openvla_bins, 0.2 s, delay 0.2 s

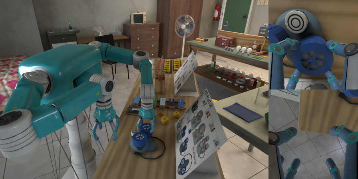R -111 173 746, 2 89 45, 68 32 -66, 79, tips 0 -46 123, 47 0 123, 0 46 123, -46 0 123. L 66 201 985, 1 90 43, -57 -35 75, 65, tips 0 39 123, 39 0 123, 0 -39 123, -39 0 123. Base. Camera 707, -2 -90 -44

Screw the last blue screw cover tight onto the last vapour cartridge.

128 128 128 128 128 128 159 128 128 128 128 128 128 128 128 128 128 128 128 128 128 127 128 128 128 151 128 131 128 129 128 128 128 126 128 125 128 128 128 128 128
